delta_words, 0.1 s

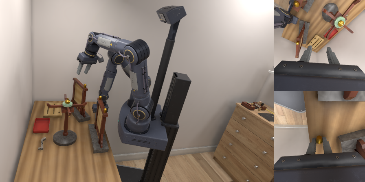R -138 797 1243, -9 98 19, -90 0 -43, 19. L -250 395 1074, -28 95 12, -60 -8 -80, 45. Base. Camera 817, 8 39 92, 98 -20 0

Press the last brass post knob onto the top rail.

R away 1 close 19 L right 0 B500500500
